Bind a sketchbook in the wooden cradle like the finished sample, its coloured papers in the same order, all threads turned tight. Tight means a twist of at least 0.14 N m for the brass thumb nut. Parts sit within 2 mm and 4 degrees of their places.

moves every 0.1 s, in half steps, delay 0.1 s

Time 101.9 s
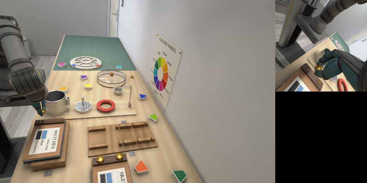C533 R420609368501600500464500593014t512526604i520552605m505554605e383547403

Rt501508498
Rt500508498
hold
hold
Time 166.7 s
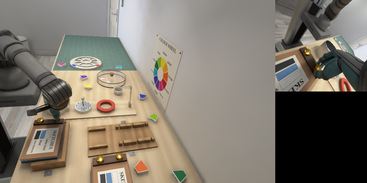C533 R433618371500600500451500587018t513523605i520554605m505553606e386559395

R502500500500504500500i500495500
R502500500500516500500t500505499i499498499m500497499
R500502500500540500500t501510498i499496498m500494499
R500502500500580500500t500508498m500495499
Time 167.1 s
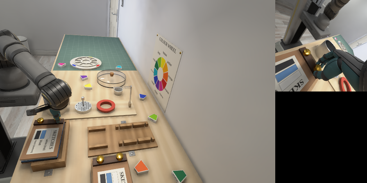C533 R433618371500600500455500589017t513523604i520552606m505553605e386559395

R500502500500616500500t501508498
R500500500500642500500t501509498i499496499m500495499
R500500500502656500500t502511497i499495498m500495498
R500500500502662500500t502513496i499494498m499494497
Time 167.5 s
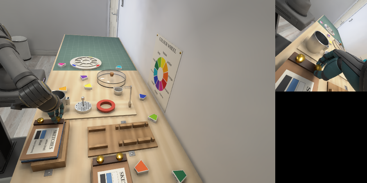C533 R433618372500600499511501599015t512524604i520551605m506552605e378552394

R500500500502664500500t502515496m499493497
R500500500500664500500t502513497i499495499m499495498
R498500500500664500500t502514496m500494498
R498500500500664500500t503516495i499494498
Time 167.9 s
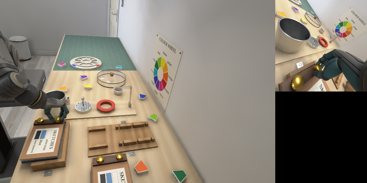C533 R433618371500600500583500555014t512524604i520551605m505551604e366538403

R496500500500658500500
R496500500500636500500m500493497
R496500500500612500500
R498500502498594500500
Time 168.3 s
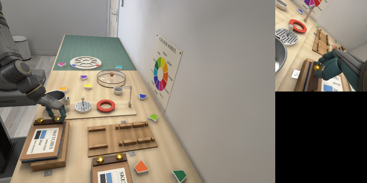C533 R433618371499600500597501477013t512526604i521552605m505552605e361529419

R502500502498582498500
R504500504498574498500t502514496i498492497
R506500503498570498500
R506500503498572500500
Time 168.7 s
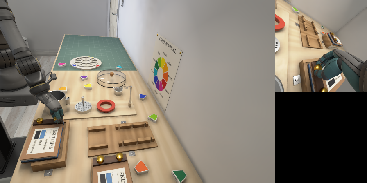C533 R432619371500600501578501437013t512526604i521551605m505551605e361527427

R506498502498576500500
R506498500496582500500
R506498498496600502500
R504496498496624502500
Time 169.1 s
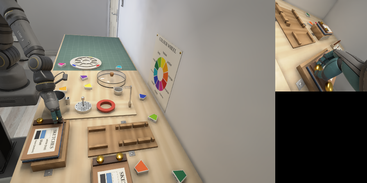C533 R432619372500600502546502411013t511525604i521551605m505552605e366528433

R504496498496644502500
R504496498494656502500t505515495i498494498m500492497
R504498502496660502500
R504498504496662502500
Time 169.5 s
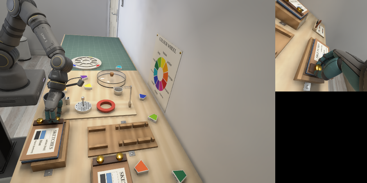C533 R432618371501600501473501404013t512525604i520551605m505551605e380534440

R504500504498662502500
R504500504500662502500
R504502504502662502500
R504502502502660502500t503514496i499494499m500493497
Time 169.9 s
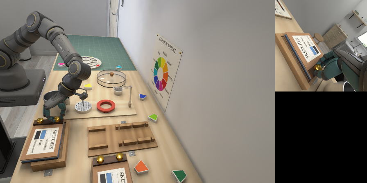C533 R432618371501600499409501459013t513525604i520551605m505551605e397548437

R502502502502628502500t501506499i500497500m500497499
R502500500502586502500t500499500i500500499m500499500
Ri500501499m500501500
Rt501498500i499502500m500501500
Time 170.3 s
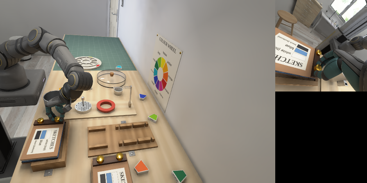C533 R433618371501600499403501524016t512523604i521552605m505552605e404560424

R500500502502506502500t501498500i499503500m500502499
Rt501496500i500504500m500503500
Rt500495500i500507500m500508500
Rt500497500
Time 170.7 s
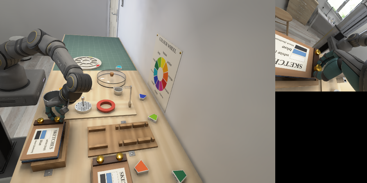C533 R433619371500600500404500528022t513520604i520556605m505555605e404562422

Rm500504500
hold
R502498500500466500500
R502496500500416500500
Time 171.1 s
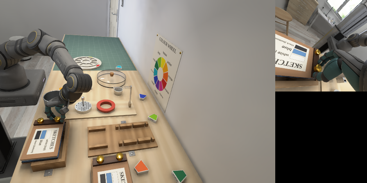C533 R433619371500600500404500528030t512518604i520561605m505560605e404562421

R502496500500372500500
R500496502500348500500
R498496500500338502500
R498498502500332502500
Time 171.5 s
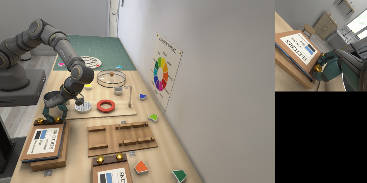C533 R433618371501600500406501466030t512518604i520561605m505560605e401554432

R500498502500330502500
R500500504500330502500
R500502504500330502500
R500504506500332500500
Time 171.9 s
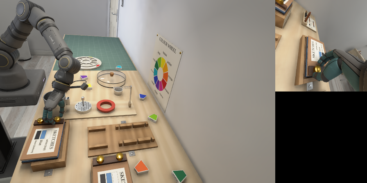C533 R432618371500600501467501405030t512518604i520561605m505560605e387538442

R503504508500350500500
R503502508500376498500
R502500504500398498500
R502498502500412498500
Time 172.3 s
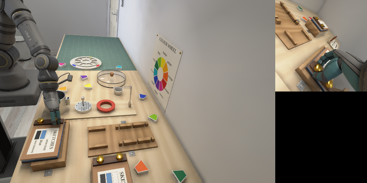C533 R432619372499600501544502410030t512518604i520561605m505560605e370529436

R502496498498422498500
R502496496498426498500
R500496496498428498500
R500496498498422498500i500498500
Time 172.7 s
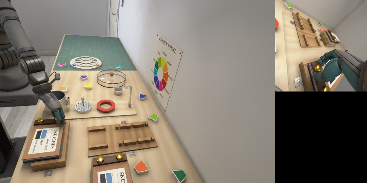C533 R432619372499600501577502436030t512518604i520562605m505560605e363527429

R502496500500416498500
R504496502500410496500
R506496503502388496500i501495500
R507496507502364496500
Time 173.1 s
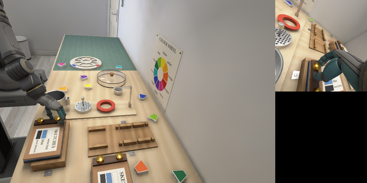C533 R432619370499600500597501474031t512518604i518564606m505560605e360528422

R505498510502344498500i502494499
R503502512502334500500
R499508510502332500500t499500500
R495510506502330502500i503498500m500502501
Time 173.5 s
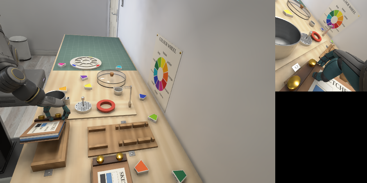C533 R434617371500600499586500551028t513518604i518558605m505559605e364534409

R496506500500332502500i502501500
R496502498500332502500t500502500i500499500m500498500
R496502498500334502500t500505500i500497500m500495500
R498502498500340502500
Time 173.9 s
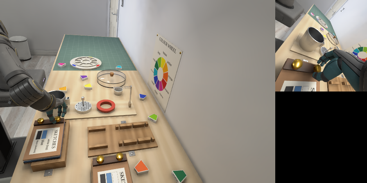C533 R433618372501600500513500599027t513519604i520558605m505560605e375548396

R500500500500380502500t500505500i500497500m500495500
R500500500500428502500t500504500i500497500m500495500
Rt500504500i500497500m500495500
Rt500499500i500496500m500495500
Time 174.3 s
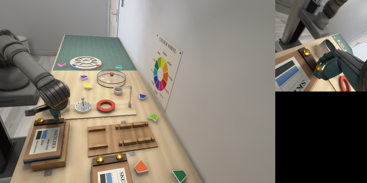C533 R433618371501600500453500588017t513524605i520554605m505554605e385558395

Rt500502499i499500500m500499499
Rt500509497i499498499m500497498
R500500500500506502500t501515495i499496498m500494497
R500500500500544502500t501517495i499493498m500492497
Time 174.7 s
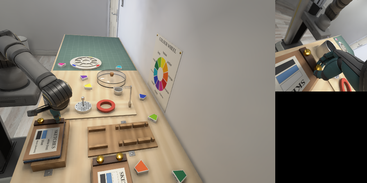C533 R433618371500600500451500587016t513525604i520553605m505553605e386559395

R500498500500592500500
R500498502498632500500t501515496
R500498502500654500500
R500498502500664500500
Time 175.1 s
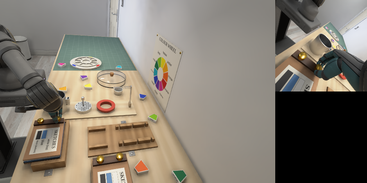C533 R433618371500600499494501600014t513526604i520553605m506552605e381554394

R500498500502668500500
R500498500502668500500
R500498500500668500500
R498498500500668500500
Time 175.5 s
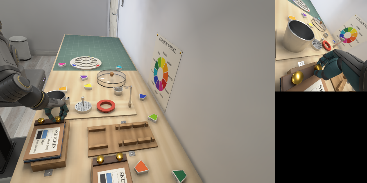C533 R433618372500600500574500567014t512525604i520552605m506552605e369540401

R496500498500664500500
R496500498500646500500
R496500498498622500500
R498500500498604500500t503515495
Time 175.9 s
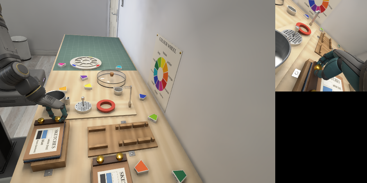C533 R433618372499600501599501489014t512526604i520553605m506552605e361530417

R500500500498590500500
R502500502498580498500
R504498502500574498500
R504498502500572498500
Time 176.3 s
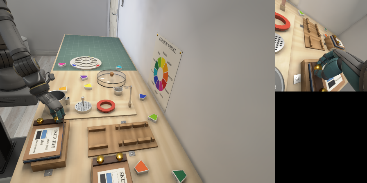C533 R432619372499600500583501444014t513526604i520553605m506552605e361527425

R504498502500574498500
R504498502498576500500
R504498500496584500500
R504498498496608502500
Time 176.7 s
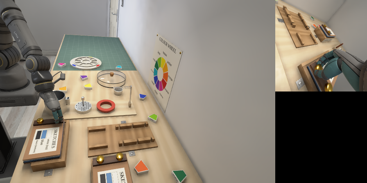C533 R432619372500600502555502416014t512526604i520553605m506553605e365527432

R504496498496632502500
R504496498496652502500t504514496m499491496
R504496500494662502500
R504498502496666502500
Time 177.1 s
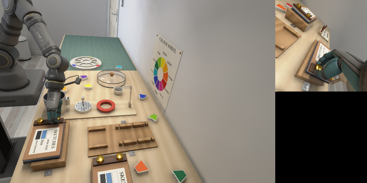C533 R433619371501600501489502401014t513526604i520553605m506552605e377532440

R502500506498666502500
R502502506500666500500
R502502506500666500500
R502502506502666502500
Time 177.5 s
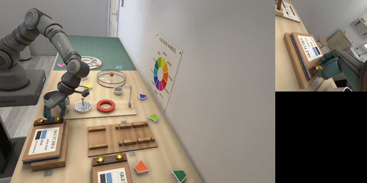C533 R433618371501600499416501446014t514526604i520553605m505552605e395546439

R502502506504656502500t501510497i499495498m500495498
R500502506504616502500t500503499i500499499m500499499
R500500504504570502500t500499500i500501500m500501500
Rt500499500i500501500m500501500
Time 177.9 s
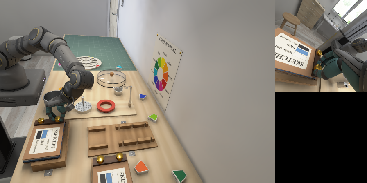C533 R433619372501600499402501519016t514525604i520554605m505553605e404560425

Rt500499500i500502500m500502500
Rt500498500i500503500m500503500
R500500500500502500500t500494500i500506500m500507500
Rt499494499
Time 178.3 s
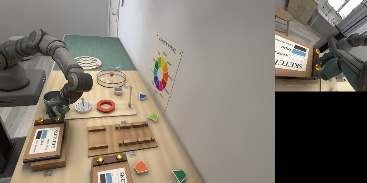C533 R433619372500600500404500528021t514523605i520556605m505555605e404562422

Rt499496500
R500498500500490500500
R500498498500446500500
R498496496500398500500
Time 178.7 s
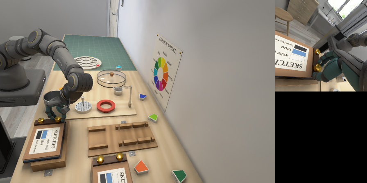C533 R433619372500600500403500526030t513518604i520561605m505560605e404562422

R498496498500360500500
R498496498500342502500
R500496500500334502500e423398583
R500498500498332502500
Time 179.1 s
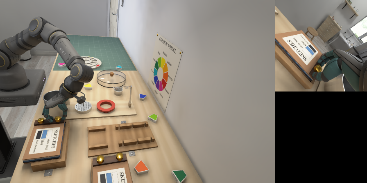C533 R433618371501600500409501458030t513518605i520561605m505560605e401553434

R500500502498332502500
R500502504498330502500
R502502506500330502500
R503504508500338502500
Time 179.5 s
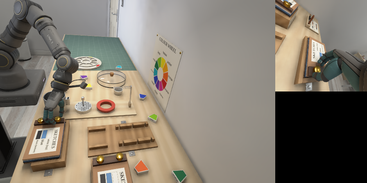C533 R433618371500600500476500403030t513518605i520561605m505560605e385537442

R503502508500360500500
R502502506500386498500
R502498504500404498500
R502498500500416498500
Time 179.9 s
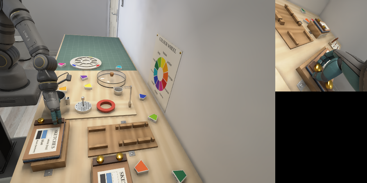C533 R433619372499600501548501412030t513518605i520561605m505560605e369528435

R500496498498422498500
R500496496498426498500
R500496496498426498500
R502496498500420498500
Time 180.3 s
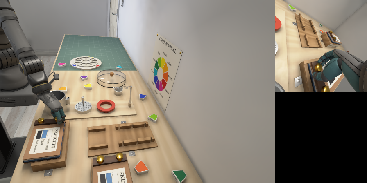C533 R432619372499600501579501439031t513518605i520562605m505560605e362527428

R504494500500414498500i500498500
R506496502500402496500
R506496505502380496500i501495500
R504498502502358496500
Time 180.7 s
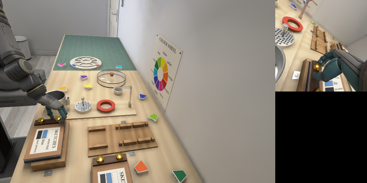C533 R432619372499600500598501481031t513518605i520561605m505560605e360528421

R504498498502342498500i500499500
R500500498500336498500i500501500
R498500498500334498500
R496502500500334500500
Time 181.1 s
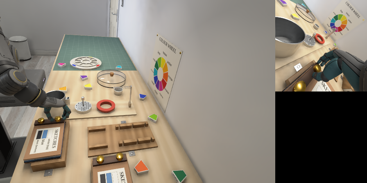C533 R433618372500600500581500559030t513518605i520560605m505560605e365535407

R496502500502334500500
R498500500502334502500t500505500i500495500m500496500
R498500498500334502500
R500498498500354502500t500505500i500495500m500495500
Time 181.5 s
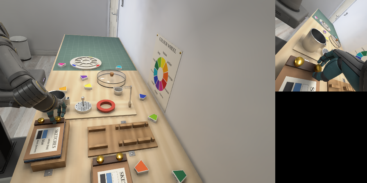C533 R433618372501600500504500600026t513520605i520558605m505559605e376549395

R500498500500400502500t500505500i500495500m500495500
R502498502500446502500t499504500i500495500m500495500
Rt499504500i500495500m500501500
Rt500502499i499498499m500499499
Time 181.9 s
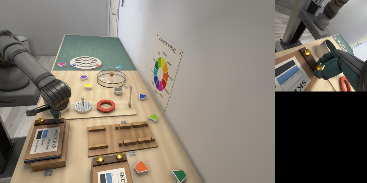C533 R433618372500600500452500588017t513524605i520554606m505554605e385559395

Rt500508497i499496498m500496498
Rt501512496i499494498m500494498
R500498500500518500500t501511497
R500498502500564500500
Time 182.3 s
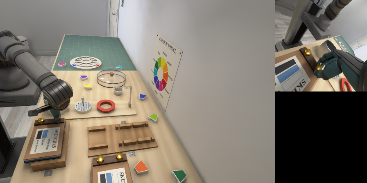C533 R433618372500600500451500587015t513526604i520553605m505554605e386559395

R500498502500610500500
R500498502500644500500
R500498500500660500500t501511497m500495498
R500498500502666500500t502513496i498494498m500494498
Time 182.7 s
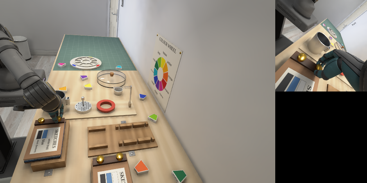C533 R433618372500600499503501600015t513525604i521552605m505554605e380553394

R500498500502666500500t502514496i498493498m500493498
R500498500502666500500t502515495i498492497m499493497
R500498500500668500500
R498498498500668500500
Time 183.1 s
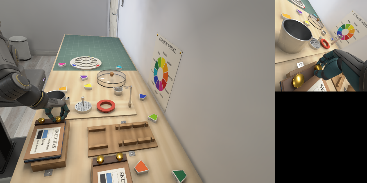C533 R433618372500600500580500561014t513525604i520552605m505553605e367539402

R498498498500658500500
R496498498498636500500
R496500498498614500500
R498498498498598500500
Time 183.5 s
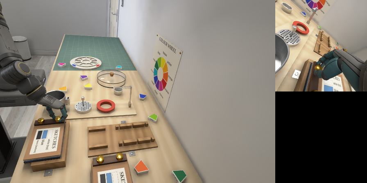C533 R433619372499600501599501483014t513526604i520552605m505553605e361529418

R500498500498586498500
R504498500498578498500
R504498502500572496500
R504498502500572496500
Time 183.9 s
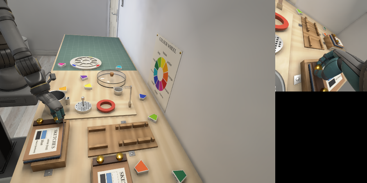C533 R432619372498600500581502441014t513526604i520552605m505553604e361527426

R504498502500574498500
R504496500498578500500
R504496498498594500500
R502496496496620500500
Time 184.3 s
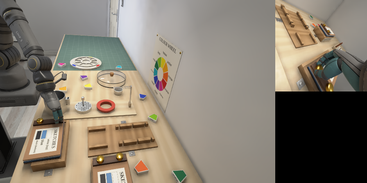C533 R433619372500600502552502415013t512527604i520552605m505554605e365527432

R502496496496644500500
R502494498494658500500
R502496500496664500500t502512496i499494498m500493498
R502498504498666500500t502514495m500492497
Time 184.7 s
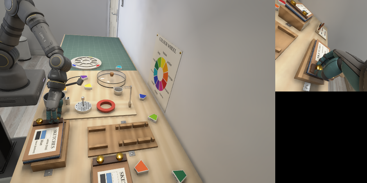C533 R433618371501600500481501402013t513527604i520552605m505554605e379533440

R502502506500668500500t502514496
R503504508500666502500
R502504506502666502500t503513496i499493498
R500502506502664502500
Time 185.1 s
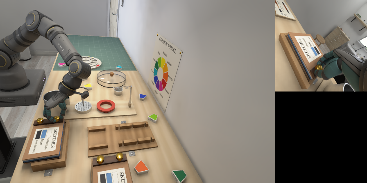C533 R433618371501600499411500454013t512527604i520552605m505554605e397547438

R500502506502640502500t501507498i499496499m500496498
R500500506502596502500t499500500i499500500m500500501
R500498506502552500500t498499500i500501500m500501501
R498498504502524500500t499499500i500501500m500502500
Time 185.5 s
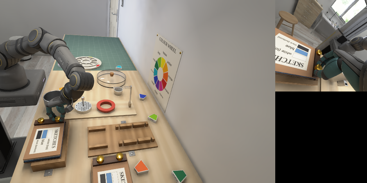C533 R433619372500600499403500522016t513525604i520553605m505555605e404561424

R498498502t499499499i500502499m500503499
Rt499498499i500502499m500504499
Rt499495500i500506500m500505500
Rt499494500
